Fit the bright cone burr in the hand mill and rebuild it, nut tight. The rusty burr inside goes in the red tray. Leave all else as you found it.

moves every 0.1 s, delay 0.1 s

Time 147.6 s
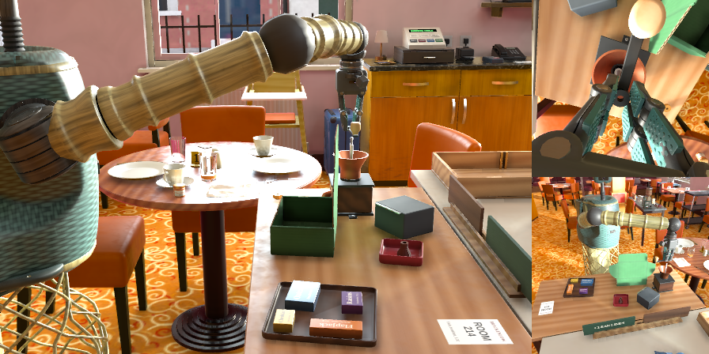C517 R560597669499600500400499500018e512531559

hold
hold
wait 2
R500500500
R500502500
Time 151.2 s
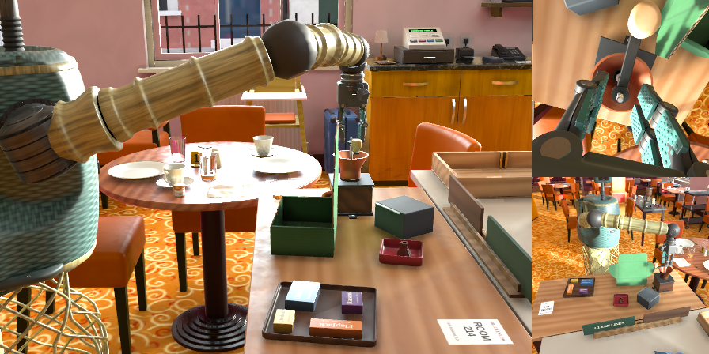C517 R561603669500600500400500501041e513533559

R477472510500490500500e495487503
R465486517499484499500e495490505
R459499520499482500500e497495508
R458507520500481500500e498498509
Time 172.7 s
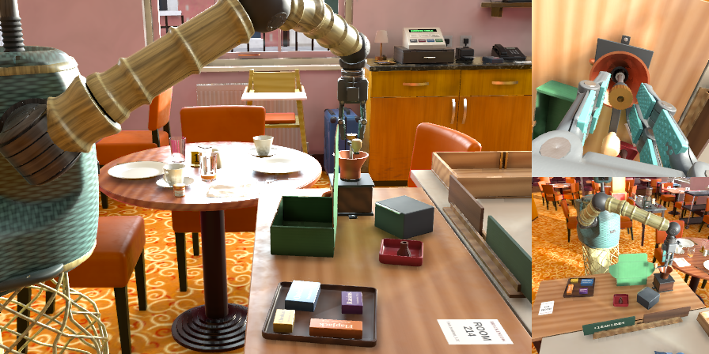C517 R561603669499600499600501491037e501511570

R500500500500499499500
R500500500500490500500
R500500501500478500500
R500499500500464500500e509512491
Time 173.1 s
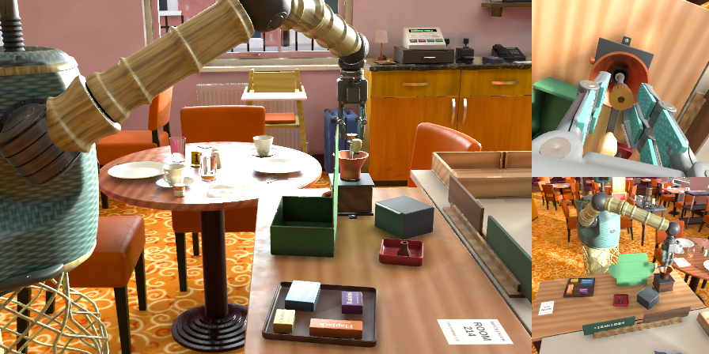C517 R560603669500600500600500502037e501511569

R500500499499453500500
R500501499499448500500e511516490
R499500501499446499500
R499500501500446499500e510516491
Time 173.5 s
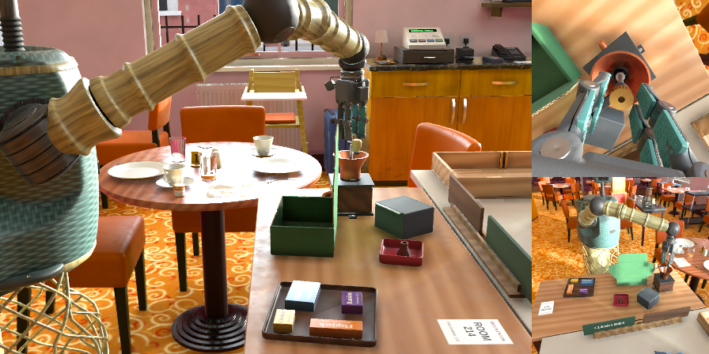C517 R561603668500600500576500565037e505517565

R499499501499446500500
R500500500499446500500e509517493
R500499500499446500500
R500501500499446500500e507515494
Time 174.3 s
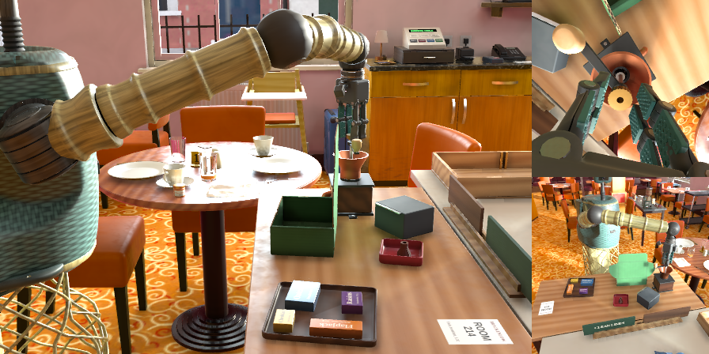C517 R561602669500600500432500573037e511529560

R499500501499446500500e504511497
R499500500499446500500
R500501500500446500500e504511497
R500500500500448499500e505512498
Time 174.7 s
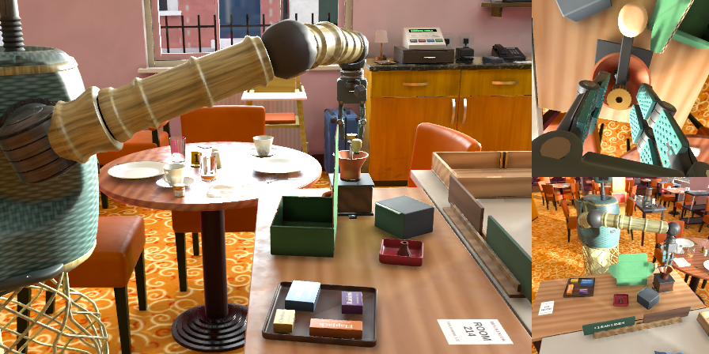C517 R560602669500600500400500501037e513534559

R500500500499449499500
R499499501499448500500e503510499
R499499501500449500500
R500500500500449500500e503509498
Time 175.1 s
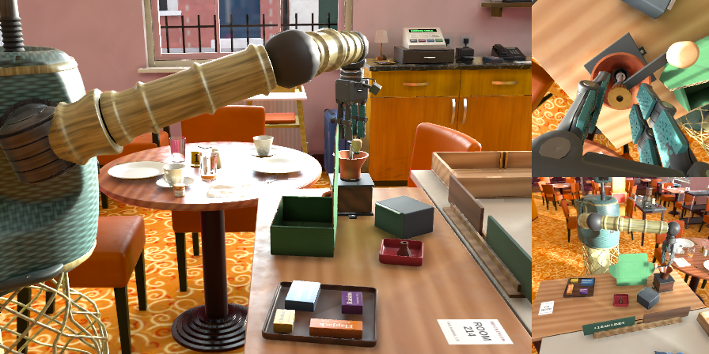C517 R560602669500600500428500431037e515538558

R500500500499449499500
R500500501499448499500e503511499
R499500501500449500500
R500500500500449500500e502508498
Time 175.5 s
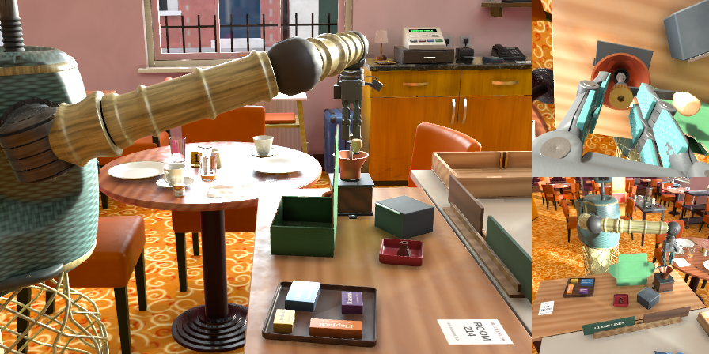C517 R561602669500600500496500400037e516542557

R500500500499449499500
R499500500499452499500e502507500
R499499500499460500500
R500500500500471500500
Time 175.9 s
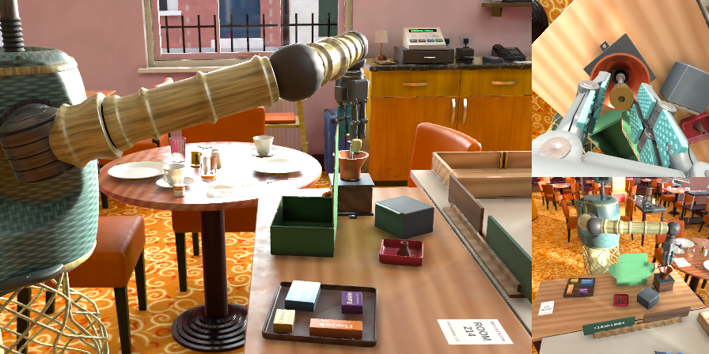C517 R560602669500600500563500422037e516545557

R500499500500486500500
hold
hold
R500500500500500500482
hold
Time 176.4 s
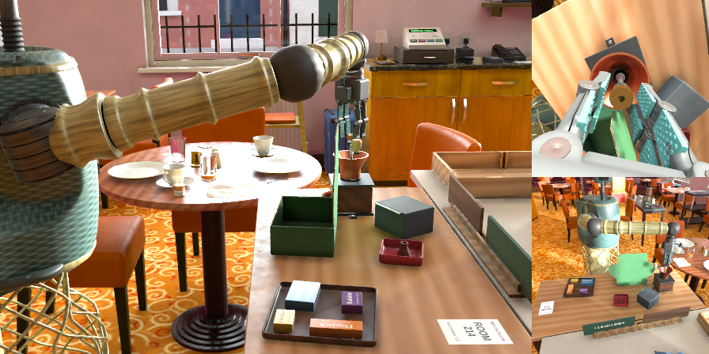C517 R561602669500600500576500435037e517545557

hold
hold
hold
hold
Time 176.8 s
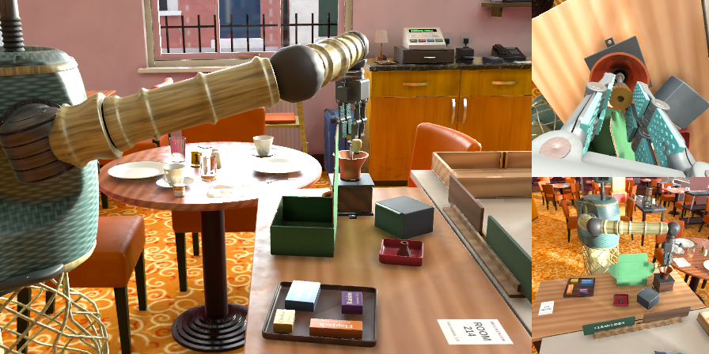C517 R561602669500600500576500435026e517545557

hold
R499500501500500500492
R499500501500505500500e501504500
R499500501500516500500
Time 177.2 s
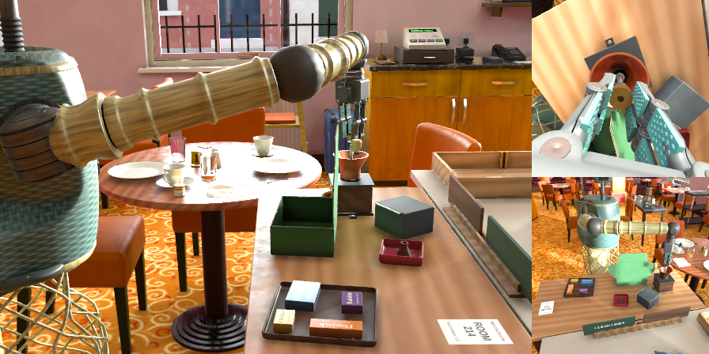C517 R561602669500600500576500435025e517545557

R499500501501529500500
R499500500501541500500e499495500
R499500500501548500500
R499500500501551501500e498493499
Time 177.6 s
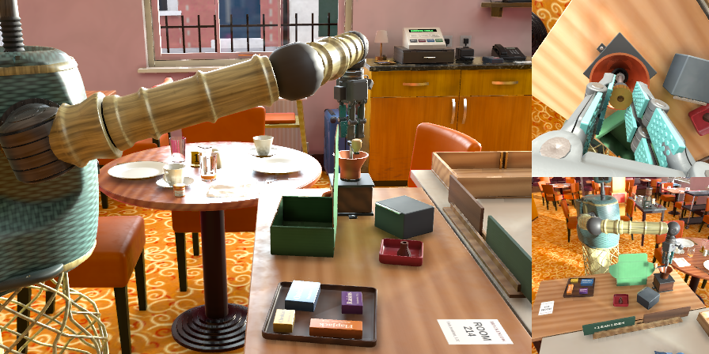C517 R561602669500600500537500407025e516544557

R499500500501552500500e499495499
R499500500502551500500
R499501500502551500500e498492499
R499501500502551500500
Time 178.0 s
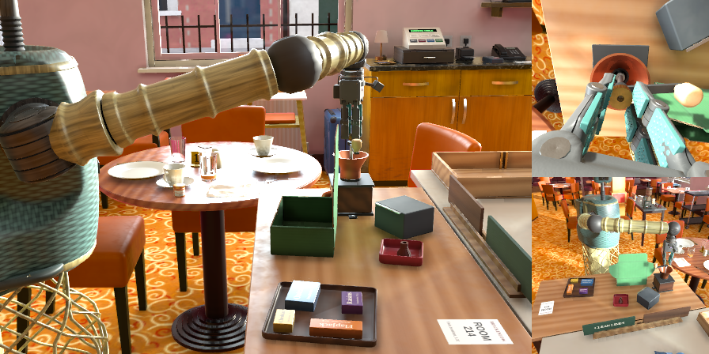C517 R561602669500600499463499407025e515541558

R499501500502552500500e498493497
R499501500502552499500
R499501499502552499500e498493496
R499501499502551499500
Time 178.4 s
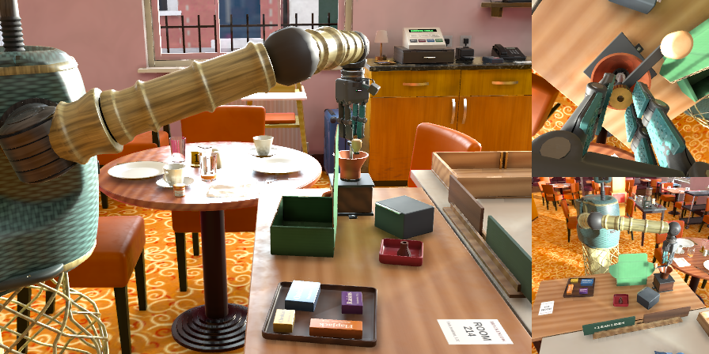C517 R561602669499600499409499459025e514537559

R499501499502551499500e497490496
R499501499501552499500e497490498
R499501499501554499500
R499501499501554499500e496489500
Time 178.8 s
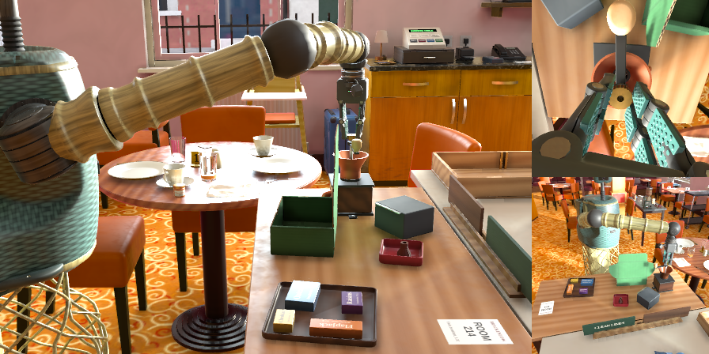C517 R561602669499600500406500535025e513533559

R498501499501553500500
R498501499501554500500e495488502
R498501499501554500500
R498501499501554500500e495488503
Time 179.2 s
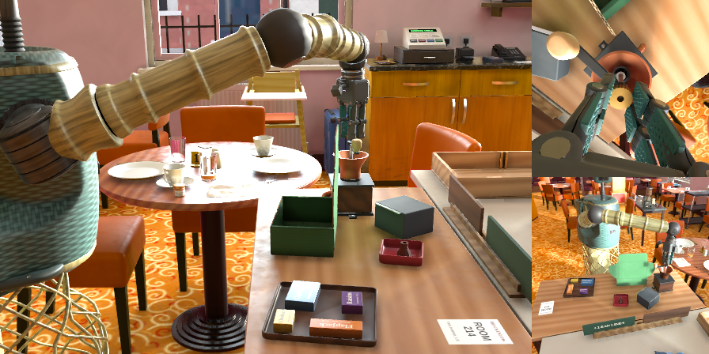C517 R561602669500600500460500592025e511528560

R498501499501553500500
R498501499502554500500e494486503
R498501500502554500500e494487503
R498501500502554500500
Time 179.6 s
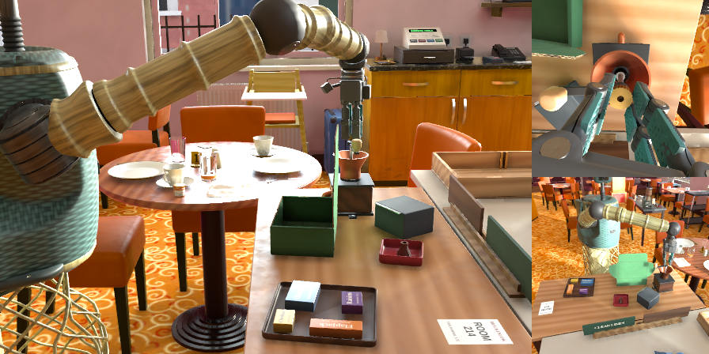C517 R561602669500600499538501592025e508522563

R498501500502554500500e492486503
R498501500502554499500
R499501500502554499500e491485504
R499501500502547499500
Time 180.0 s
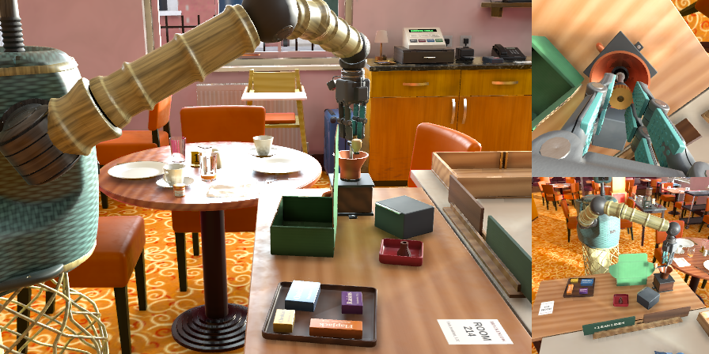C517 R561602669499600499593501537025e504516567

R499501500502536499500
R499501500501523499500e495492501
hold
hold
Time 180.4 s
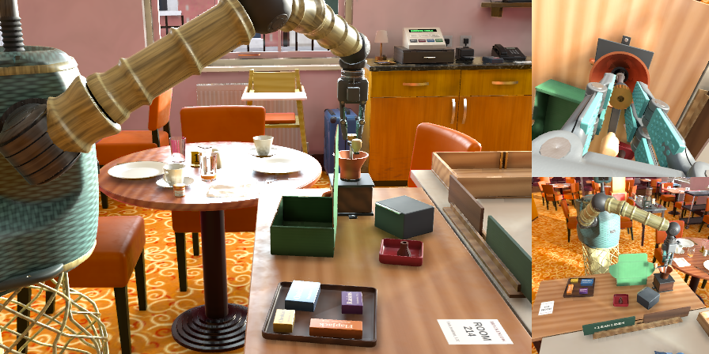C517 R561603669499600500600501491025e501512569

R500500500500500500500
hold
hold
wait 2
R499500500500500500512
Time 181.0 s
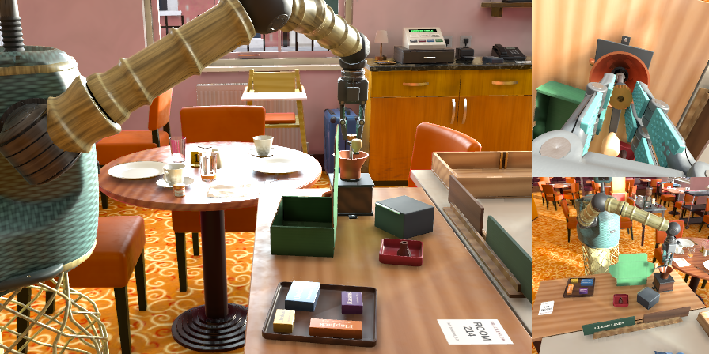C517 R561603669499600500600501491025e501512569

R499501500500500499500
hold
hold
R500499501500493500500
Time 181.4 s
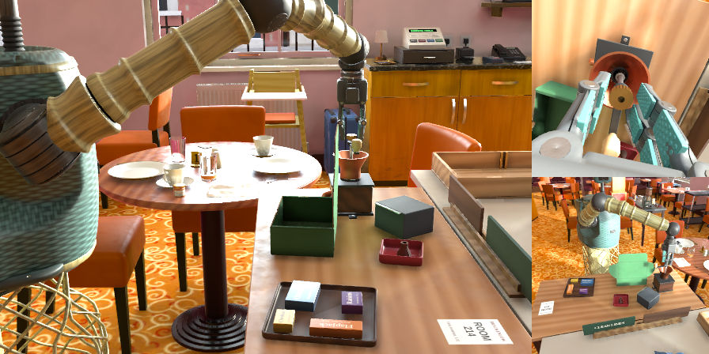C517 R560603669500600500600500491037e501512569

R500500501500481500500
R500500500500468500500e507510492
R500500500500456500500
R500500500500449499500e511515490
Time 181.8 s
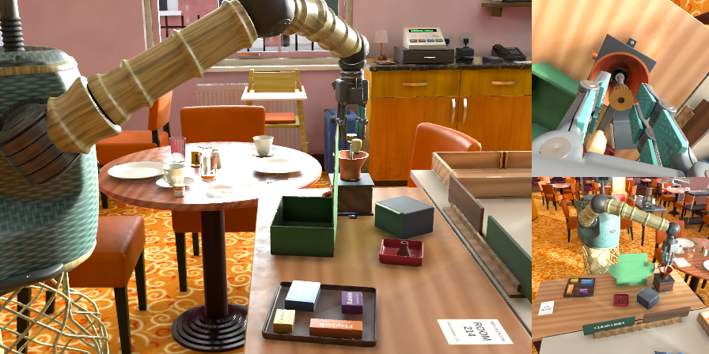C517 R561603669500600500597500526037e503514567

R499500500499447499500
R499500500499446500500e510516492
R499499501499446500500
R500501500499446500500e508516493
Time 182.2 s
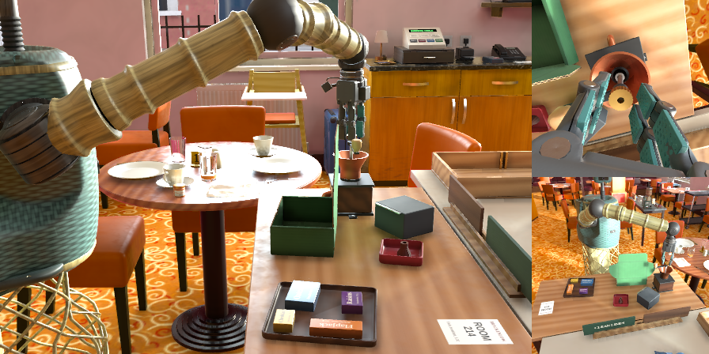C517 R560603669500600500549500587037e507520563

R500500500500446500500
R500500500500446500500e507514494
R500499500499447499500e507514495
R499500500499447499500
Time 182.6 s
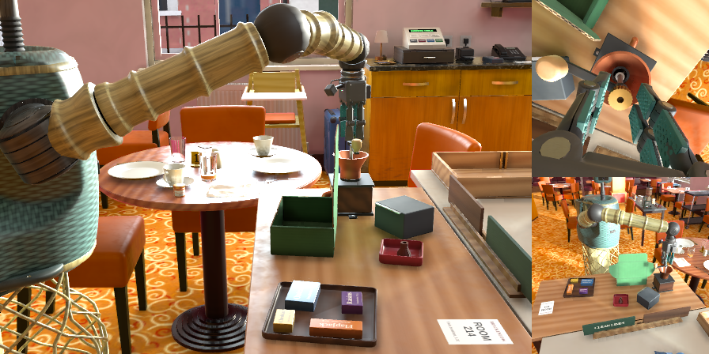C517 R561603669500600500471500596037e510526561

R500500501499446500500e505513496
R499500500499446500500
R500501500500447499500e505511497
R500500500500447499500e505512496
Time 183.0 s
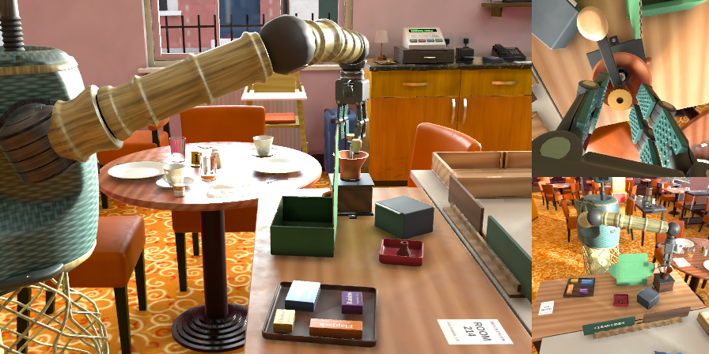C517 R561603669500600500411500546037e512531559

R499500500499447500500
R500500501499448500500e504511499
R500499501499449499500
R499500500500449499500e504511497
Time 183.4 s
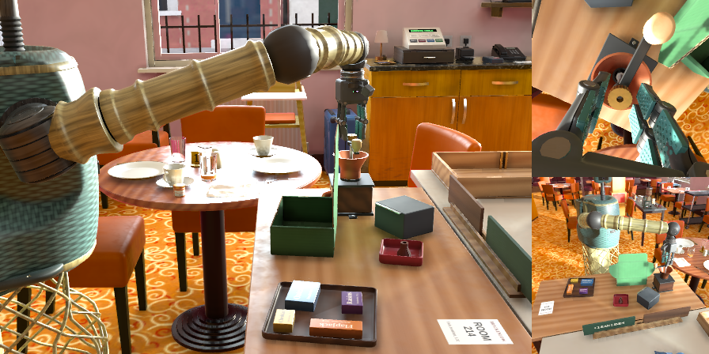C517 R561603669500600500404500470037e514536558

R499499500500449500500
R500500500499448500500e503510499
R500500500499449499500
R499501501499449499500e503510500
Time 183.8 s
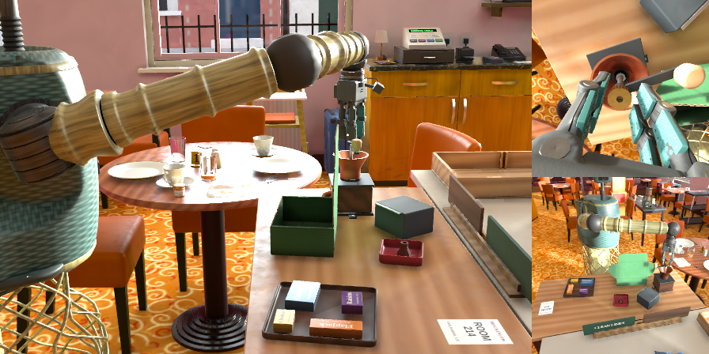C517 R561603669500600500452500413037e515540557

R499499500499448500500
R500500500499448500500e502509499
R500500500500449500500
R499500501500450500500e502508499
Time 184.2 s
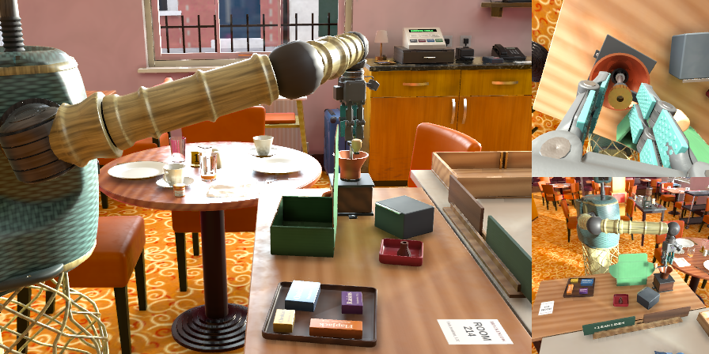C517 R561603669500600500526500403037e516543557

R500499500500457499500
R500500500499467500500e501505500
R500499500499481500500
R499500501500493500500
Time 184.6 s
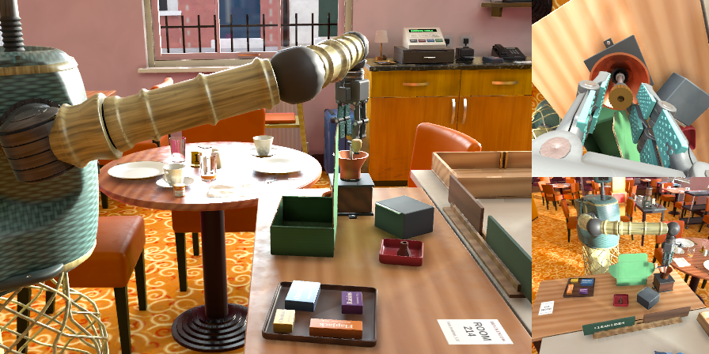C517 R561602669500600500574500433037e517546557

hold
R500500500500500500482
hold
R500500500
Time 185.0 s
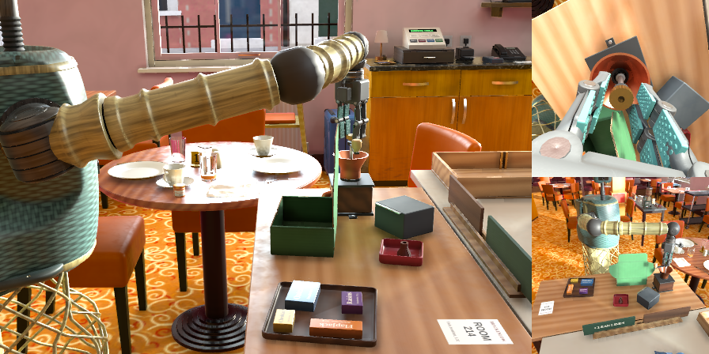C517 R561602669500600500576500435034e517546557

hold
R499500500500502500500
R499500500500511500491
R499500500500523500500e499497500
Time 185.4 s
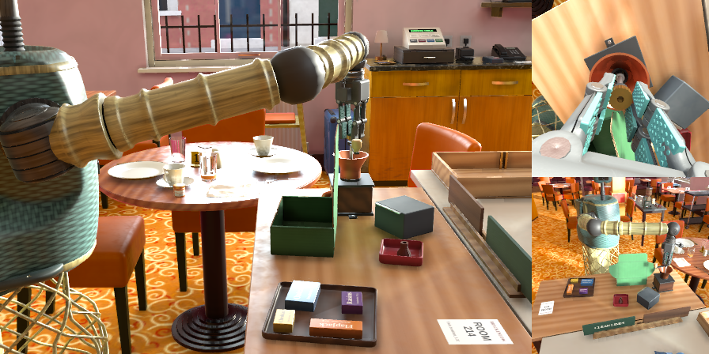C517 R561602669500600500574500433025e517546557

R499500500501537500500e500498500
R499500500501546500500
R499500500501550500500e498492499
R499500500501551500500e499495499
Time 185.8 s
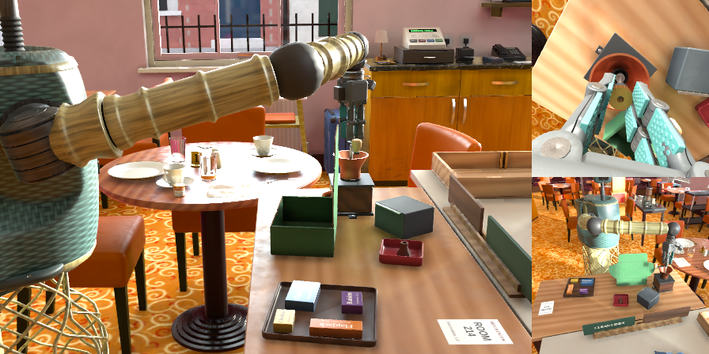C517 R561603669500600499526499403025e516544557

R499500500502551500500
R499500500502552500500e498492499
R499500500502551500500
R499500500502551500500e498493497
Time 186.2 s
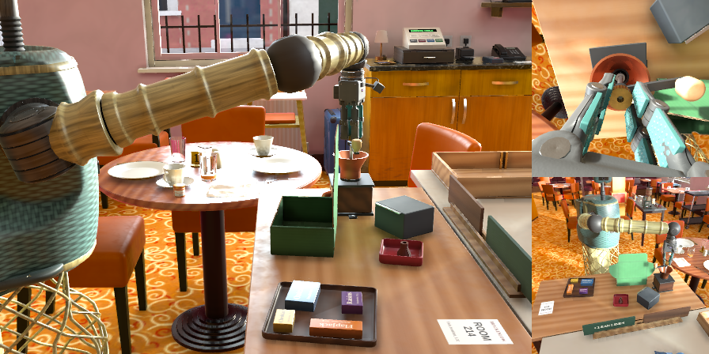C517 R561603669500600499452499412025e515541558

R499500500502552500500
R499500500502552499500e498492497
R499500500502551499500
R499500500501551499500e497491498
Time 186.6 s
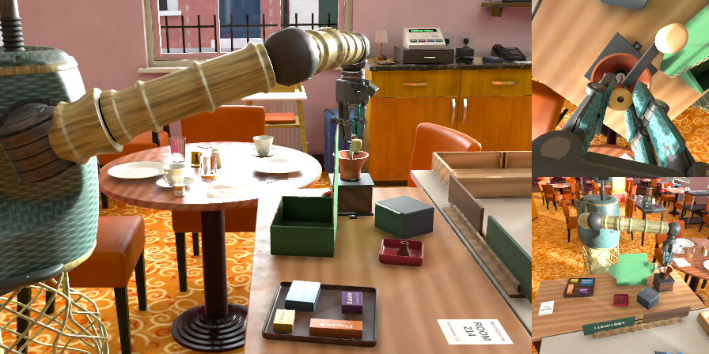C517 R561603669499600499404499470025e514537559

R499500500501552499500
R499500500501552499500e497491500
R499500500501554499500
R499500500501554499500e495488499
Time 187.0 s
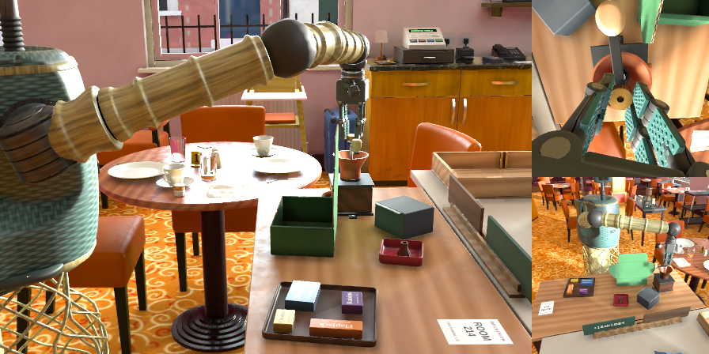C517 R561603669499600500411500546025e513533559

R499500500501553499500
R499500500501554500500e495488501
R499500500501554500500
R499501500501554500500e494487502
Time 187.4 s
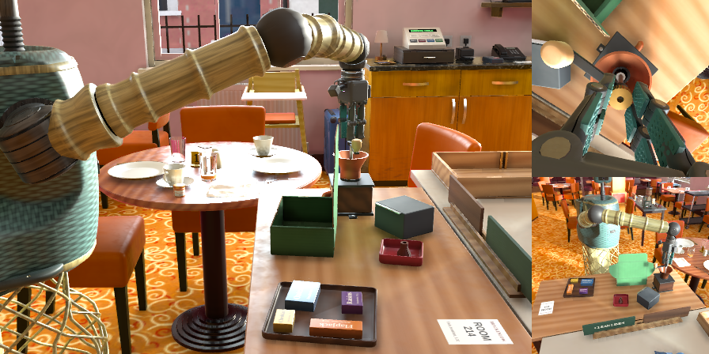C517 R561603669500600499472501596025e511528561

R499501500502554500500
R499501500502554500500e494487502
R499501500502554499500e493487502
R499501500502553499500
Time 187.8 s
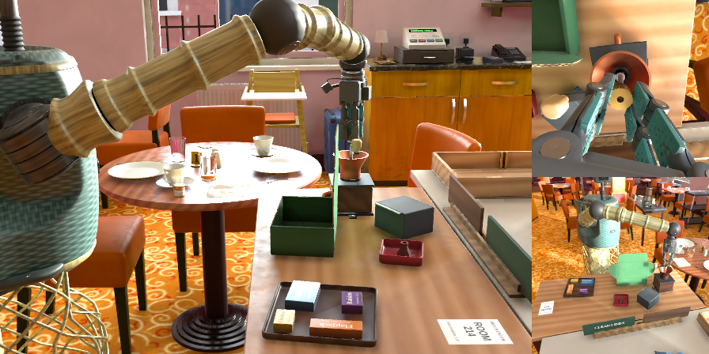C517 R561603669499600499549501587025e508522564

R499501500502554499500e492485503
R499501500502554499500
R499501500501550499500e491485505
R499501500501541499500
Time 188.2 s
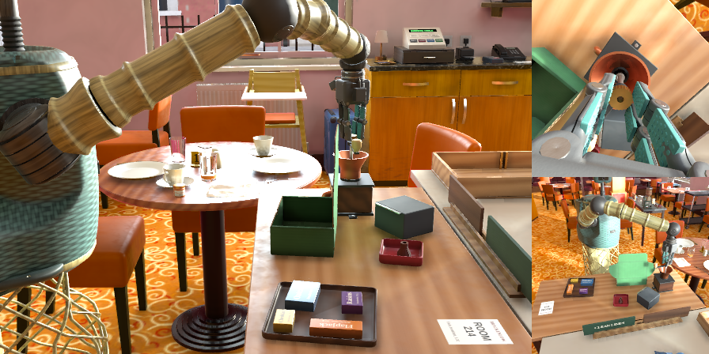C517 R561603669499600500597501526025e504516567

R499501500501528499500
R499501500500514499500
hold
hold
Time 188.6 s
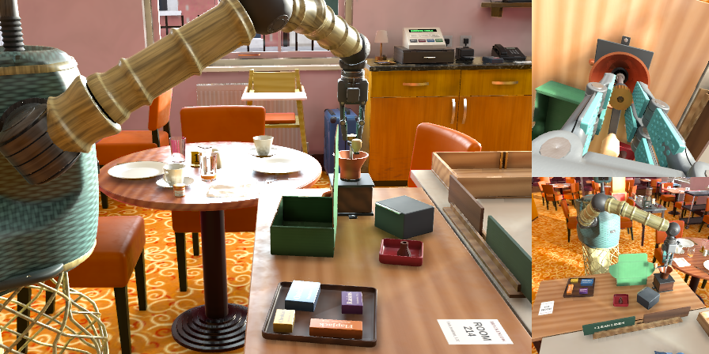C517 R561603669499600500600501491025e502512569

R500500500500500500500
hold
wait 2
R500500500500500500512
hold
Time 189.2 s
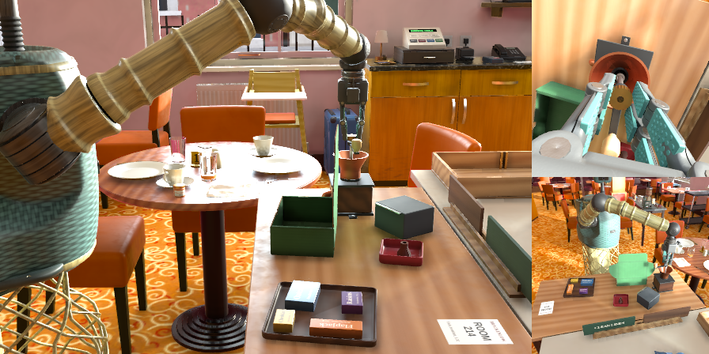C517 R561603669499600500600501490025e502512569

R499500500500499499500
R499500500
hold
R500500500500492500500
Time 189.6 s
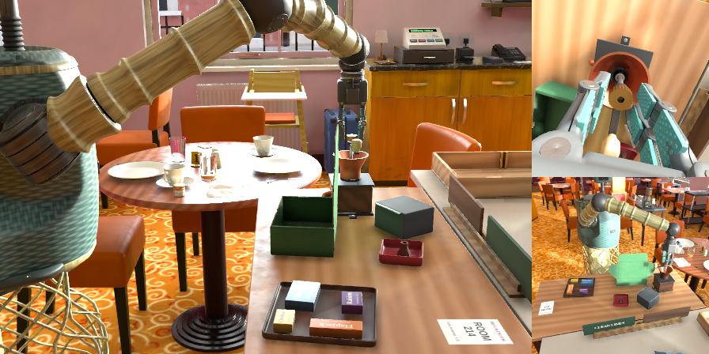C517 R560603669500600500600500491037e501512569

R500500501500480500500
R500500500500466499500e508510493
R500500500500455499500
R500500500499448500500e510515491
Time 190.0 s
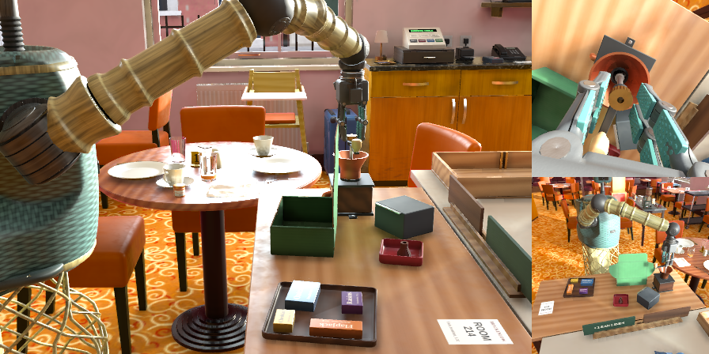C517 R561603669500600500598500519037e503514567

R499500501499447500500
R499500501499446500500e509516491
R499500500499446500500
R500500500499446500500e508516493
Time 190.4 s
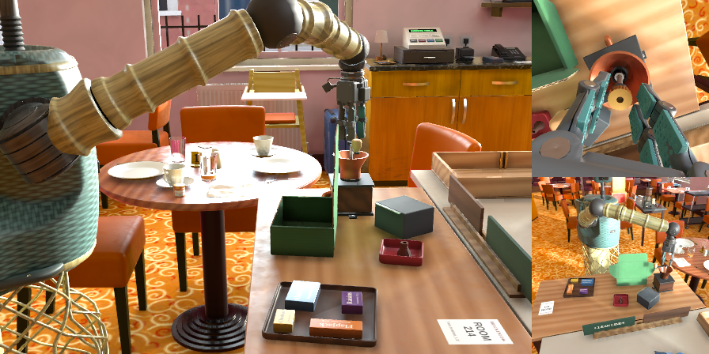C517 R560603669500600500556500583037e507520564

R500499500500447499500
R500500500500446499500e507514493
R499499500499446500500
R499501500499447500500e506513497
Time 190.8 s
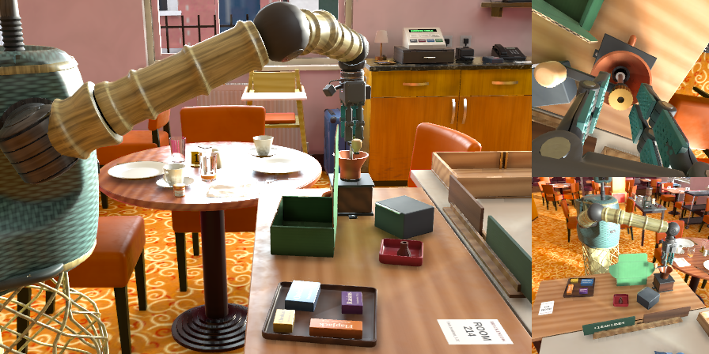C517 R561603669501600501479500598037e510526560

R500500501499446500500e506514496
R500500500499446500500
R500500500500446499500e505511497
R499500501500447499500e505512496
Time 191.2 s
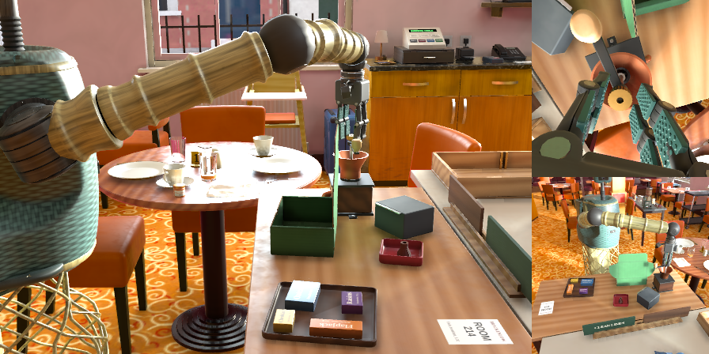C517 R561603669500600500415500553037e512531559

R499500500499448500500
R500500500499448500500e504512498
R500500500499449499500
R500500500500449499500e504510499
